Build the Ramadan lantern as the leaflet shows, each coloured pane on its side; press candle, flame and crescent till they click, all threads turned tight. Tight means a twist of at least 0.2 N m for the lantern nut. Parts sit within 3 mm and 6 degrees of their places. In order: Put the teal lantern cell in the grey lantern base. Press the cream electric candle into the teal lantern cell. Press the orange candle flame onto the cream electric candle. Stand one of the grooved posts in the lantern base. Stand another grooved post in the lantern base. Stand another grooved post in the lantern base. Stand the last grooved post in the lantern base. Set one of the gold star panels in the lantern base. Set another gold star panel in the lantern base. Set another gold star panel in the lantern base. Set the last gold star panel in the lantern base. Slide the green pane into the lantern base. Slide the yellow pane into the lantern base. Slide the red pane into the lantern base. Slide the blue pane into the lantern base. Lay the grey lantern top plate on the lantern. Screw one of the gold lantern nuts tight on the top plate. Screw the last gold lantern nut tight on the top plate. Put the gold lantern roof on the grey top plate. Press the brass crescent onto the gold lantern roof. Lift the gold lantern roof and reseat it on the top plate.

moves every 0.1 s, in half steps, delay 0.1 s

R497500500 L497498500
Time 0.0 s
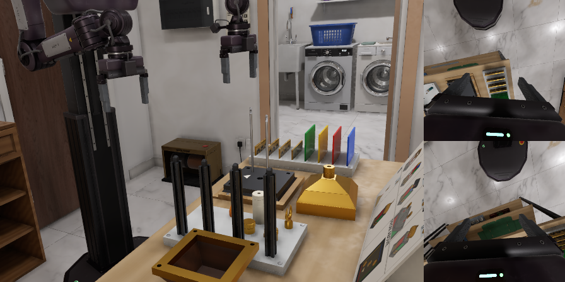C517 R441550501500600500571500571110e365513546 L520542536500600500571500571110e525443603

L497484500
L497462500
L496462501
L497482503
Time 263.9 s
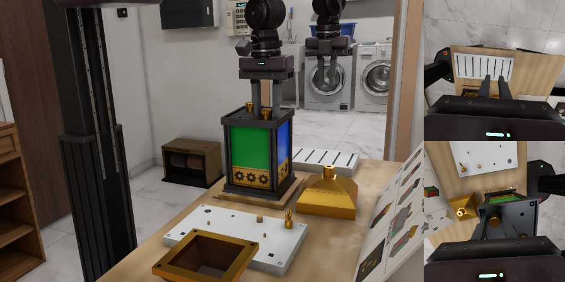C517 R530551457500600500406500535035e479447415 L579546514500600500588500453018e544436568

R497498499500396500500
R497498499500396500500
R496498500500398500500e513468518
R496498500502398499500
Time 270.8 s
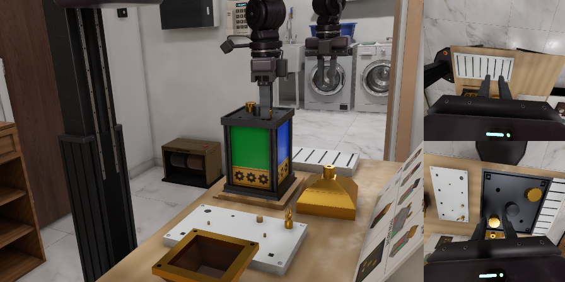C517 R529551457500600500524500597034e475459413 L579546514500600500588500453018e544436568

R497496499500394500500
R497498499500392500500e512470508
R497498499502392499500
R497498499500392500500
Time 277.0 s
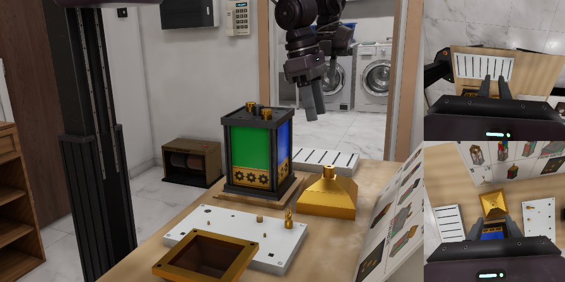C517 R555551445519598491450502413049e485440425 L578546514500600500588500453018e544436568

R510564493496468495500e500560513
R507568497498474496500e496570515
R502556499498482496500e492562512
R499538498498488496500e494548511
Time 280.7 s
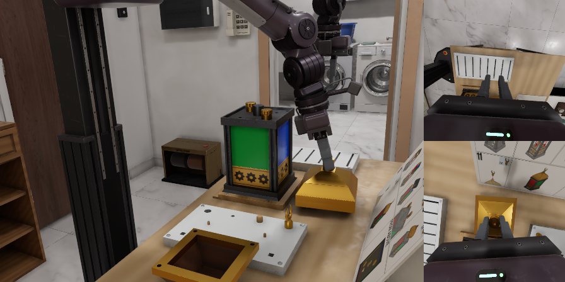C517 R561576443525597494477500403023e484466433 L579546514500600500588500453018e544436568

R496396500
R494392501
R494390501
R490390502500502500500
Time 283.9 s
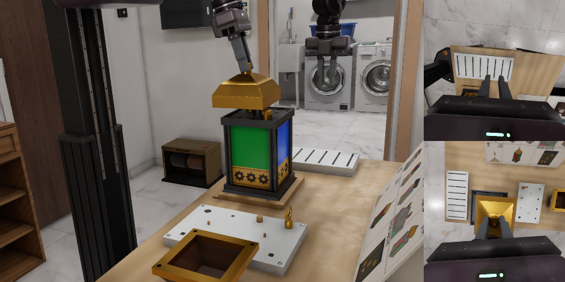C517 R521526464525597491468500405023e475430410 L579546514500600500588500453018e544436568

R528504518
R525510517
R513518509
R501524502
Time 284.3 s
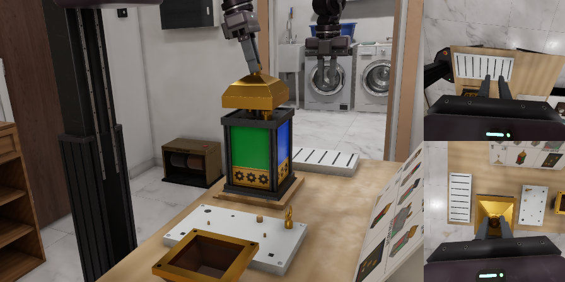C517 R527528468524597491468500405023e479432414 L579546514500600500588500453018e544436568

R495526498
R495524498
R496514500
hold
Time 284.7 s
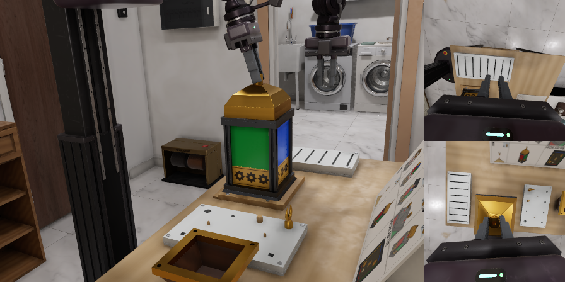C517 R527534468525597491468500405023e479435415 L578546514500600500588500453018e544436568

R497498499
hold
hold
hold
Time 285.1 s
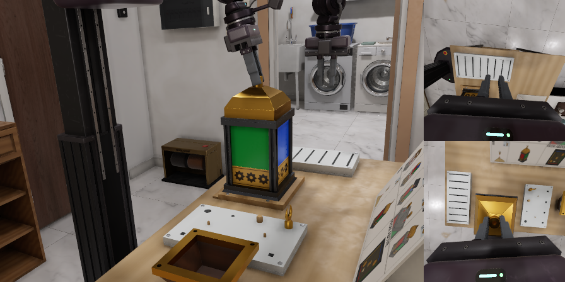C517 R527534468525597491468500405023e479435415 L579546514500600500588500453018e544436568

hold
R497500499499500498517
hold
hold
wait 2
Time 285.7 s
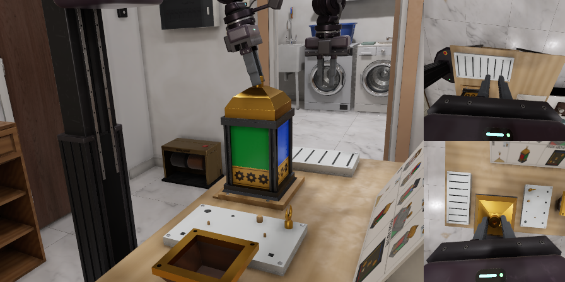C517 R527534468525596491468500405036e479435415 L579546514500600500588500453018e544436568

hold
R496494500
R497480497
R497466493501498502500
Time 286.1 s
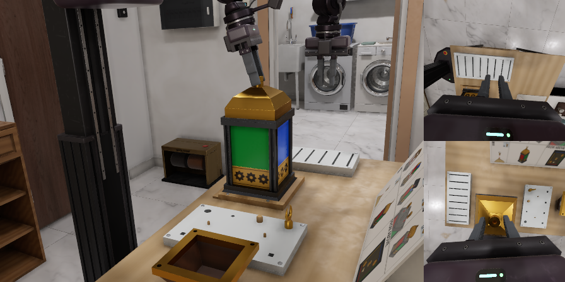C517 R527534468525596491468500405040e479435415 L579546514500600500588500453018e544436568

R499458483501490502500
R501458473499482503497
R501474460498474505500
R504494450499466507500e474486472
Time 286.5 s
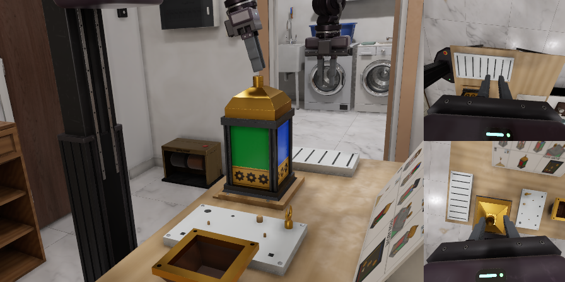C517 R527525464524597493478499403040e476430411 L579546514500600500588500453018e544436568

R506506445499464507500e475490474
R504510446498466505500
R503510448498466505500
R503510448499464507496
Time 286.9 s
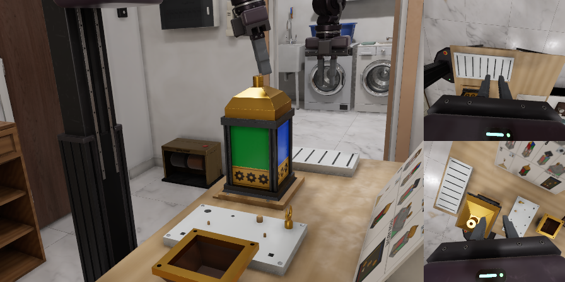C517 R529527452520598498504497400037e470427405 L579546514500600500588500453018e544436567

R504510446497464508500
R504510446496464506500
R504512446498464505500
R502512446498466505500
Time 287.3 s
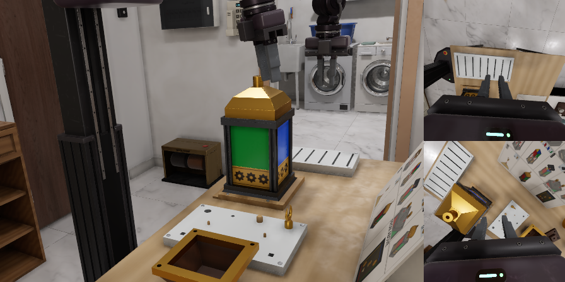C517 R530530440515599501532496405033e466426401 L579546514500600500588500453018e544436568

R503514448498466505500
R503518448497464508496
R503524448497464508500
R504530450498464505500
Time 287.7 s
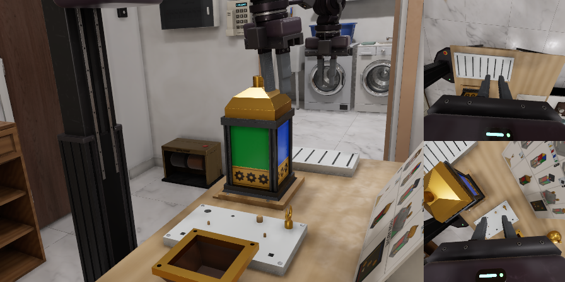C517 R532534427508600503559497419033e466427401 L578546514500600500588500453018e544436568

R504540450498466505500e513534505
R503552453496466506500e519550509
R501568458496468506500e522562510
R499580465497470503500e524564518
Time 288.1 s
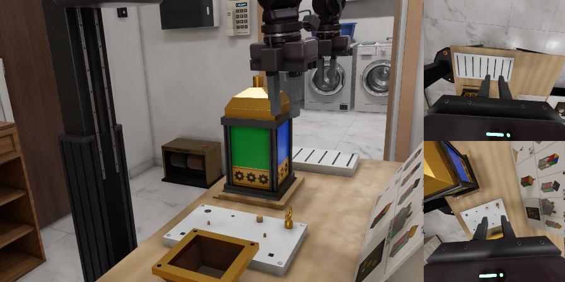C517 R533546416503600502578499437029e469436402 L579546514500600500588500453018e544436568

R498590477497476503500e522576525
R499596487496482502500
R498598495498486501500e520578539
R497592499498490501500e515582544
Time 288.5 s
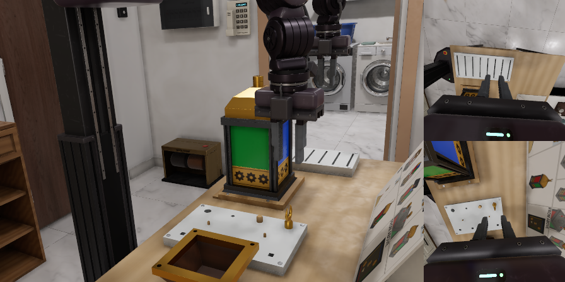C517 R533565413500600501586500449029e472448406 L579546514500600500588500453018e544436568

R496570502499494498500
R496546502499496498500
R497522499
R496506500
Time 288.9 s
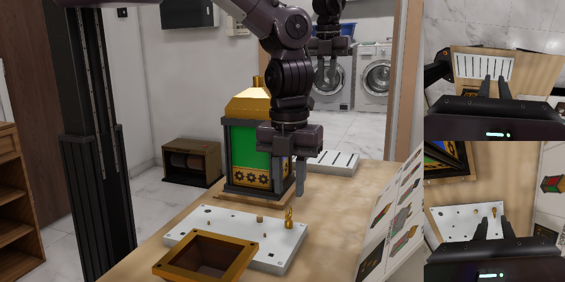C517 R534579413500600500588500453029e474461413 L579546514500600500588500453018e544436568

hold
hold
R497498499
hold
R496502502
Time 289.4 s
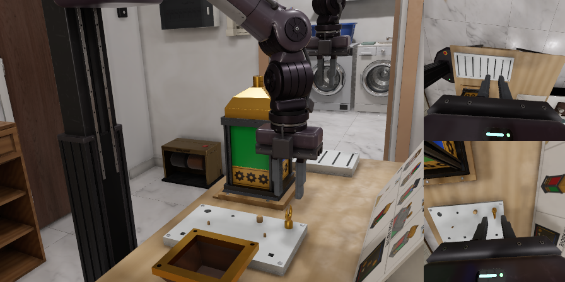C517 R534579413500600500588500453029e474462413 L579546514500600500588500453018e544436568

R496522502
R494544501
R494554501
R498550501
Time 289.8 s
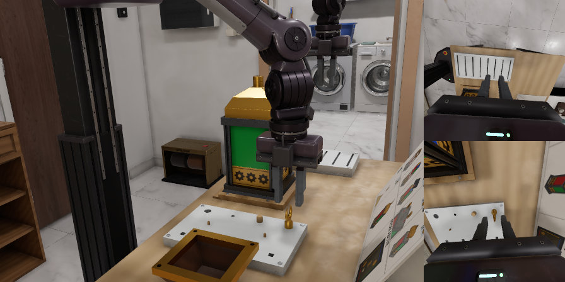C517 R533585413500600500588500453029e475466417 L578546514500600500588500453018e544436568

R496530502
hold
hold
R495496498500500500471
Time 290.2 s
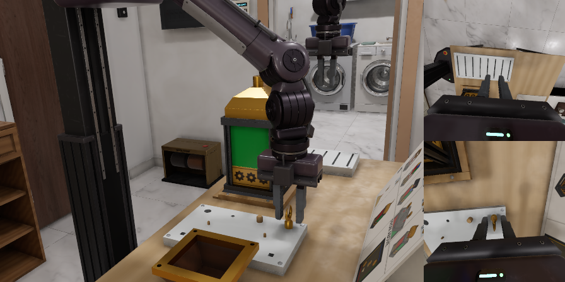C517 R534592413500600500588500453029e476473424 L579546514500600500588500453018e544436568

hold
hold
hold
hold
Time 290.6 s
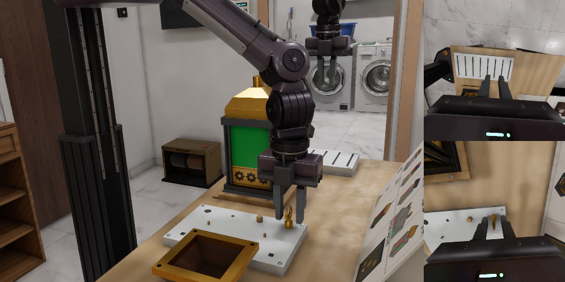C517 R534592413500600500588500453027e476473424 L579546514500600500588500453018e544436568

hold
hold
hold
hold
hold
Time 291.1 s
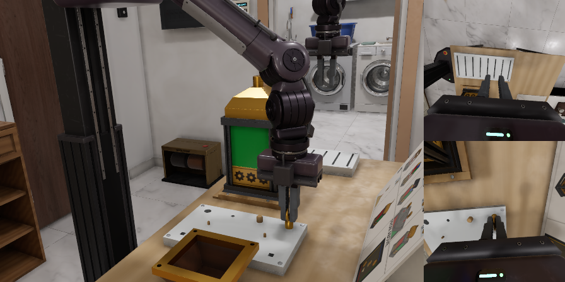C517 R534592413500600501588501453006e476473424 L579546514500600500588500453018e544436567

R496480500e497496488
R495460498e494476468
R495434498
R494414501
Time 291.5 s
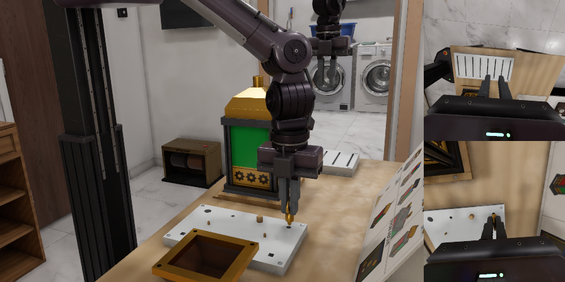C517 R534586413500600500588500453006e475470420 L579546514500600500588500453018e544436568

R494400501
R495394502
R495394502
R496394500
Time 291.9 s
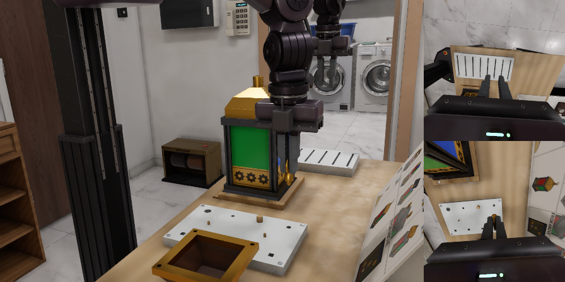C517 R533564413501600500588499453006e471454407 L578546514500600500588500453018e544436568

R496394502
R496396506
R496396515
R494400525
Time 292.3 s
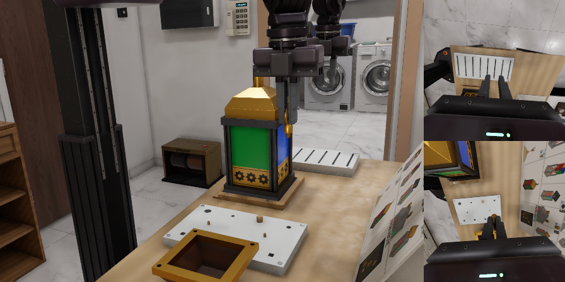C517 R533538414500600500588500453006e466438400 L579546514500600500588500453018e544436568

R491408544
R490420560e506446513
R488438576e514452520
R486454590e522458529
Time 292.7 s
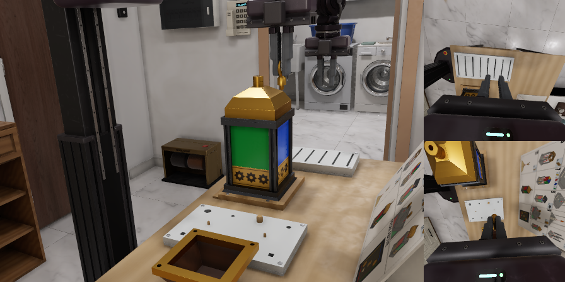C517 R532522424501600500588500453006e465429400 L578546514500600500588500453018e544436568

R483472598e528472533
R484486600e530490532
R483494602e534498537
R483498602e537488547
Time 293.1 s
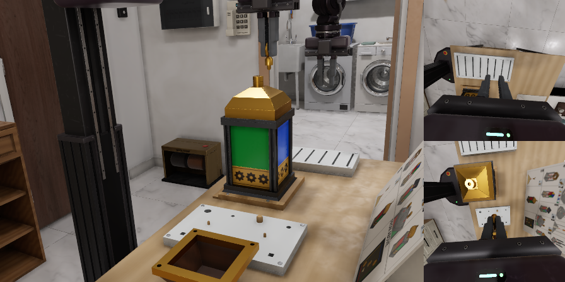C517 R529517446500600500588500453006e470423406 L579546514500600500588500453018e544436568

R486506594e538492549
R486514581e535508543
R488516556e524512529
R493516532
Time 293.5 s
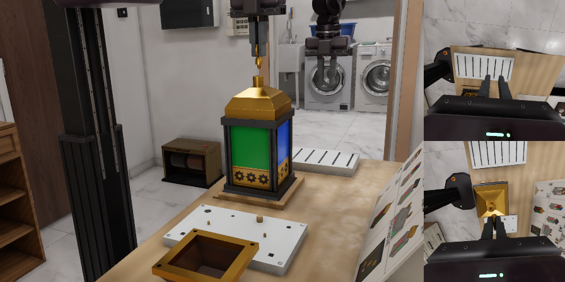C517 R526519466500600500588500453006e477422415 L579546514500600500588500453018e544436568

R495510513
hold
hold
R496498500
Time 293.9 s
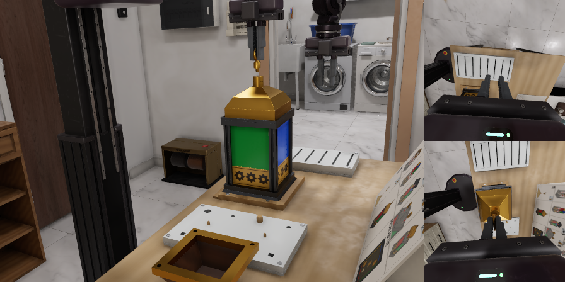C517 R526521468500600500588500453006e479423418 L579546514500600500588500453018e544436567

hold
hold
R498502496
R498508496
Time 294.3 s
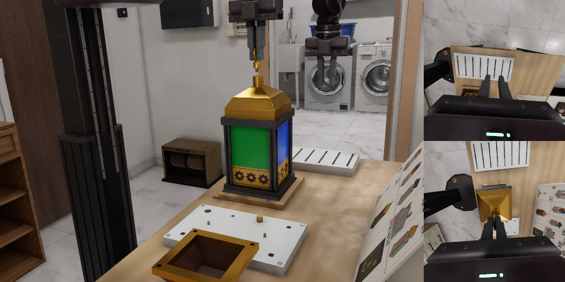C517 R526521468500600500588500453006e479423418 L579546514500600500588500453018e544436568

R498516496
R497522499
R497516499
R496504500
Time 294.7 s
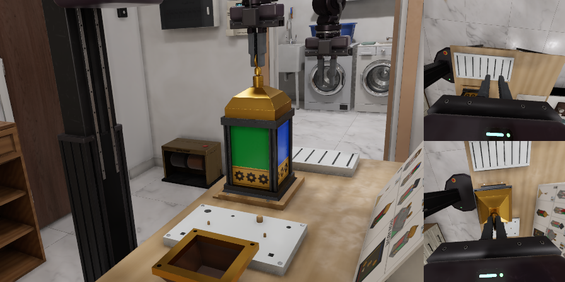C517 R526525468500600500588500453006e480425418 L579546514500600500588500453018e544436567

hold
hold
R496508500
R496520500
R496530500
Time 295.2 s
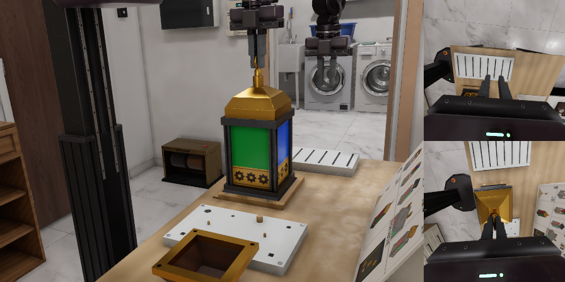C517 R526525468500600500588500453006e480426418 L578546514500600500588500453018e544436567

R496540500
R496540500
R496540500
hold
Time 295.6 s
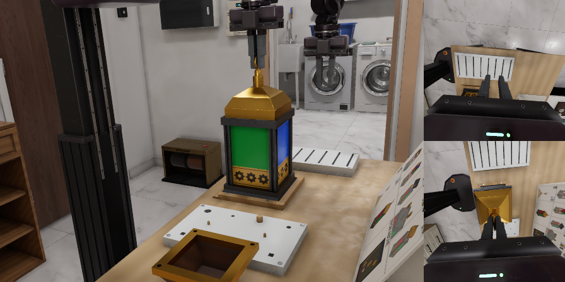C517 R526526468501600500588499453006e481426419 L578546514500600500588500453018e544436567

hold
R496536500
R496534500
R496528500
R496522500
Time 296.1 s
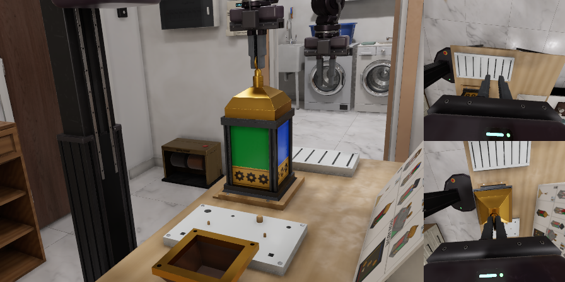C517 R526526468500600500588500453006e481426419 L578546514500600500588500453018e544437567

R496516500
R496510500
R496504500
R496498500
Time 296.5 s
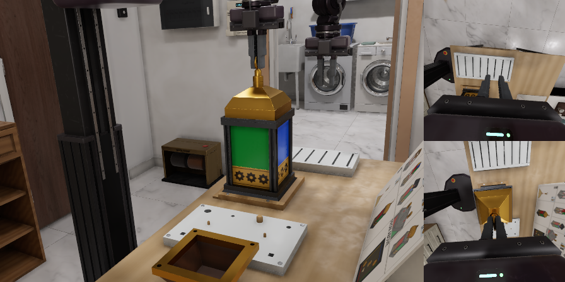C517 R526526468500600500588500453006e480426418 L579546514500600500588500453018e544437567

R496494500
R496492500
hold
hold
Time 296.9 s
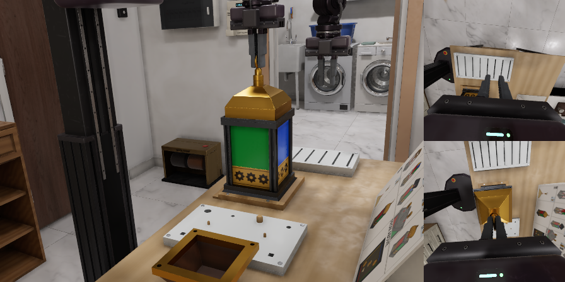C517 R526525468500600500588500453006e480425418 L579546514500600500588500453018e544436568

R496496500
hold
hold
hold
R496502500
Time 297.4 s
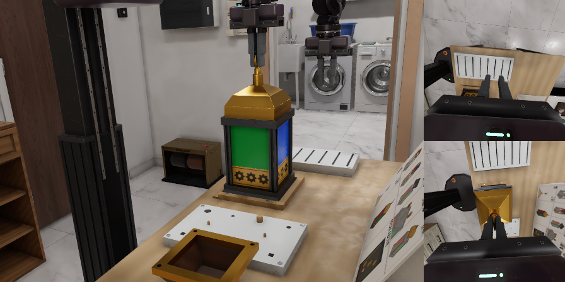C517 R526525468500600500588500453006e480425418 L579546514500600500588500453018e544436568

R496504500500498500520
R496504500
hold
hold
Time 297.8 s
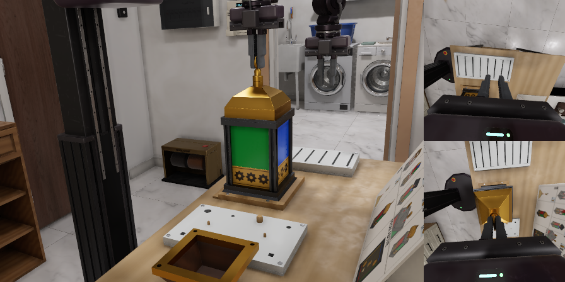C517 R526525468500600500589500454009e480426418 L579546514500600500588500453018e544436568

hold
hold
R497496497
R495482498
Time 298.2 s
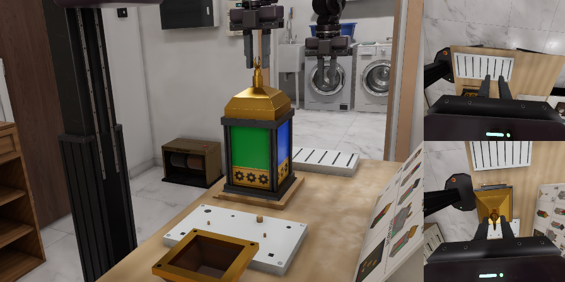C517 R526525468500600500589500453026e480426418 L579546514500600500588500453018e544436567

R493466494
R481454482
R467452467
R450468448
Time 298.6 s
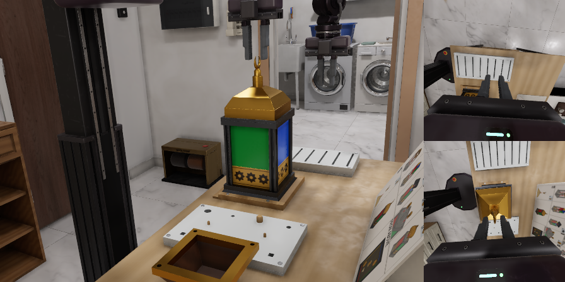C517 R524518466500600500589500453026e475420413 L579546514500600500588500453018e544436568

R438488431
R432502423
R429508422
R430510424
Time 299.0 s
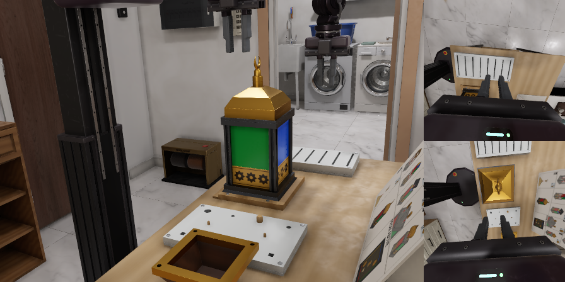C517 R513515453500600500589500453026e465419402 L578546514500600500588500453018e544436567

R435510431e428504454
R447508445e441500467
R464506464
R481502482
